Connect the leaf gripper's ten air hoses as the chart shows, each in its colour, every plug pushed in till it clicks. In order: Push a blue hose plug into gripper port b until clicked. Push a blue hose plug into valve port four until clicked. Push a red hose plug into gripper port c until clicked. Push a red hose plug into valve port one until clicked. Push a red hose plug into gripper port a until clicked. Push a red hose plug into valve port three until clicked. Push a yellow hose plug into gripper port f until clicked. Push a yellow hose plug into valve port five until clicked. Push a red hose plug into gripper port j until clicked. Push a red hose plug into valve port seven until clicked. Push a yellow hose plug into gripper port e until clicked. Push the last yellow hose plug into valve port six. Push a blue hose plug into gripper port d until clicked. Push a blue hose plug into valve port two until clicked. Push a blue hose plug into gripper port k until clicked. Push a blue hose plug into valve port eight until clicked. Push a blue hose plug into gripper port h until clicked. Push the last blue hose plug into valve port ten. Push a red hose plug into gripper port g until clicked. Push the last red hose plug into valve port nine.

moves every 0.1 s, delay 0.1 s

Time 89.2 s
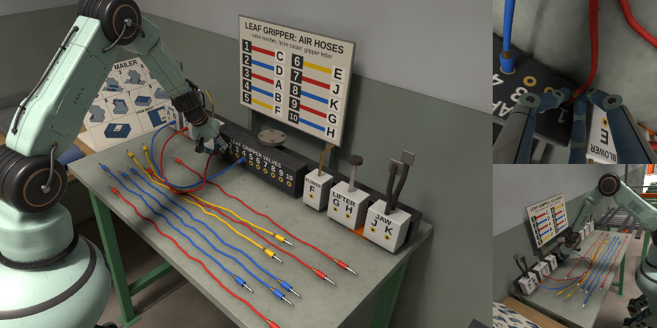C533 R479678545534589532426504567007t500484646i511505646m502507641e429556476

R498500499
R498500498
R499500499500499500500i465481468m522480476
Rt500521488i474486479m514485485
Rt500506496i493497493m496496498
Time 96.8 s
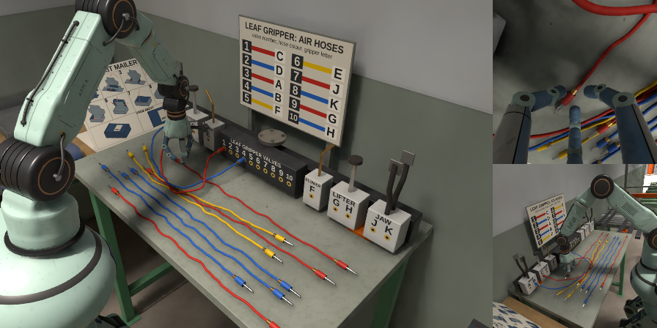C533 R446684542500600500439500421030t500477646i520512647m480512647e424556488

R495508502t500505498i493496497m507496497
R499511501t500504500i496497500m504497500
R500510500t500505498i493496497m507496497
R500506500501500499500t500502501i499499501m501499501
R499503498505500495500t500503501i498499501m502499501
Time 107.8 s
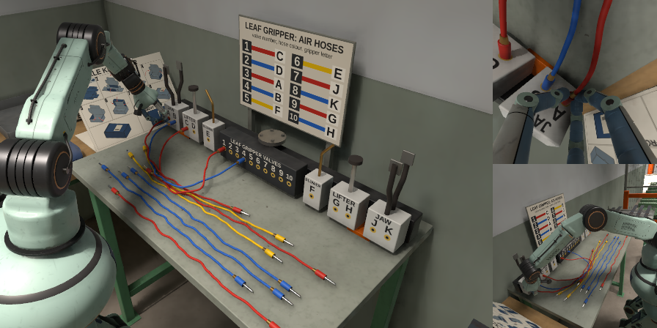C533 R422678602544588520428520567005t500483645i507504646m497505644e396581513

R499500499t500494501i514507501m484506503
R498500498t500494502i515507503m485506504
R497499498t500497501i508504502m489504503
R497499497i502501500m493502501
R497498496t500501500i499500500m498500500
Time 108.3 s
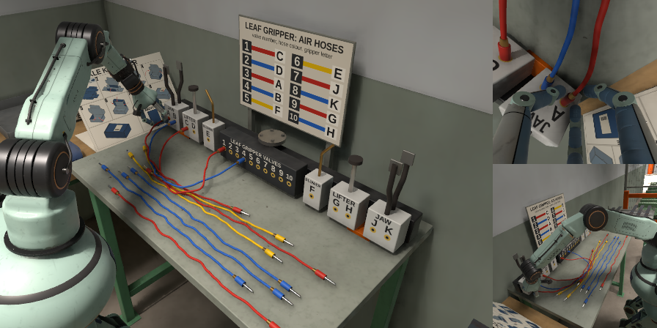C533 R421678601543588520428520567031t500476647i521512647m481512647e396580513

Rm501500500
R499500499i499500500m502499500
hold
hold
R496487495
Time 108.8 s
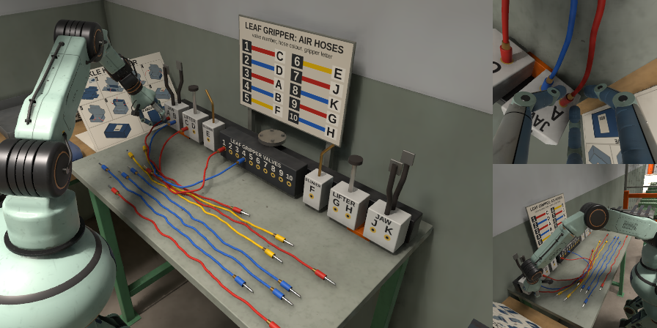C533 R420677600543588520428520567030t500477647i520512647m480511647e395579512

R495474487500499501500
R504471471499501503500
R516477457497504505500
R525486451495506506500
R529492450495508506500
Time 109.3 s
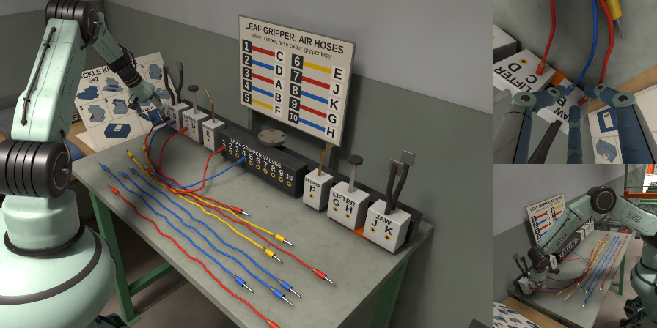C533 R423666586540590517429518568030t500477647i520512647m480511647e398565503

R530496450496510507500
R531497449496512508500
R531498450497513509500
R531499451498513509500
R532500450499515508500
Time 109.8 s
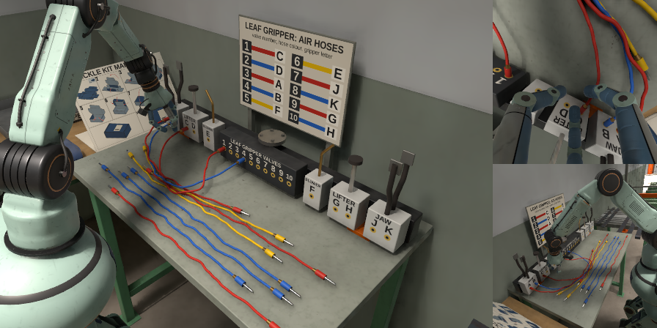C533 R439664558528596505442513580030t500477647i520512647m480511647e408551489

R532500450500516508500
R532501451500516507500
R533501450501518507500
R532501450502519506500
R532502450502519505500
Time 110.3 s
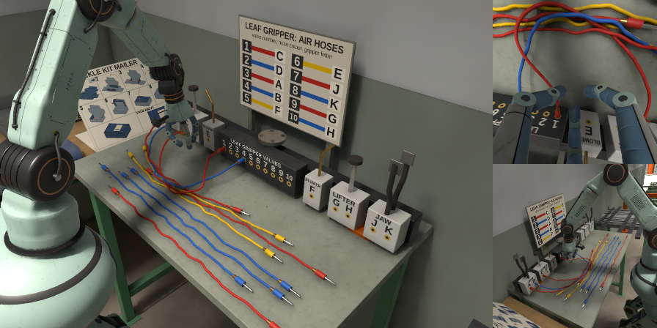C533 R457665531515599501468504595030t500477647i520512647m480511647e418544475

R532503450502520505500
R531504451503520504500
R531505451503520503500
R531506451502520502500
R530510452501520502500
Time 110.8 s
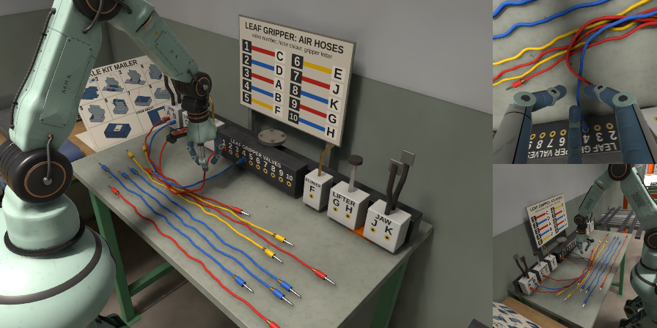C533 R474667504507600503505497600030t500477647i520512647m480511647e426540463

R528515454500519502500
R524522461499516503500
R519527469499512504500
R513526480498508503500
R507521488498505502500
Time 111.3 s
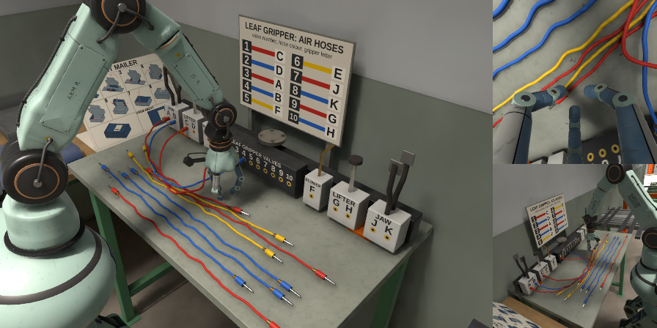C533 R487678483502600502534498594030t500477647i520512647m480511647e438545458

R503512494499503501500
hold
hold
hold
hold
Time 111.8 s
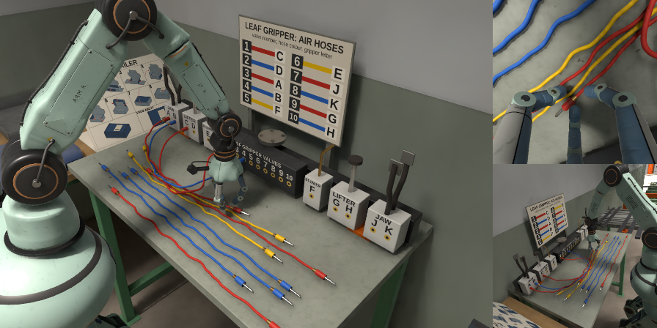C533 R489682480500600500538500593030t500477647i520512647m480511647e443549459

hold
hold
R500501501
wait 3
R509502499500502500500
R517504499500504500500
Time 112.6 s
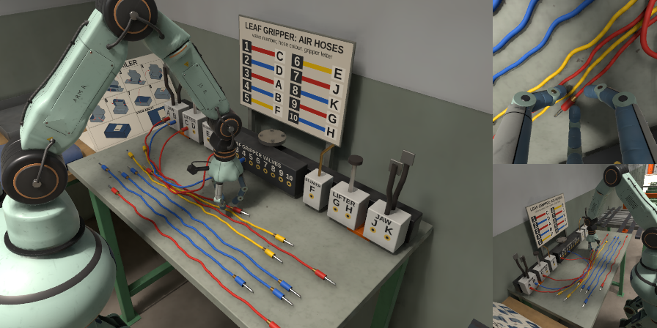C533 R489683481500600500538500593030t500477647i520512647m480511647e443549459

R517505499500503501500
R513505500500502500500t500501500m501500500
R507506500500502500500t500506498i493496497m508496497
R503506501t500502500i498499500m502499500
R503505504t500507497i491495496m509495496
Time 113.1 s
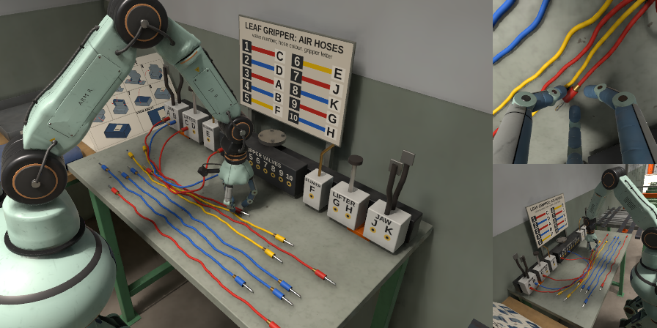C533 R496685480500600500542500591027t500479646i519511646m482511646e448553459

R505502507t500498501i501501501m498501501
R504502506
R502504503t500497501i504502502m497502502
R500505501t500505498i495497498m506497498
R500505501499500500500t500507497i493496497m508495496
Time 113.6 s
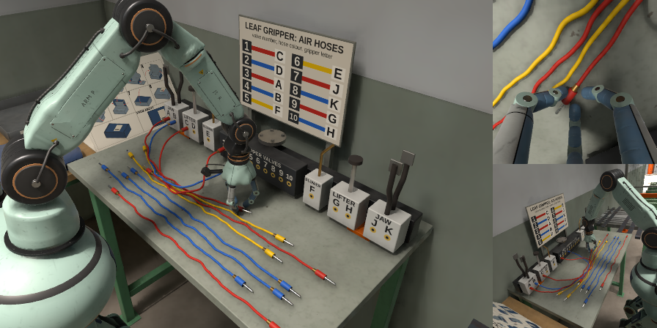C533 R497687483499600500543500590024t500480647i517510646m483510646e450555461

R501504501494500504500t500506498i492495497m508495496
R502502502490500507500t500506498i494496498m506496497
R501501502492500505500t500507497i495496497m505495497
Rt500509497i494495497m505495498
Rt500510496i493495496m505494497
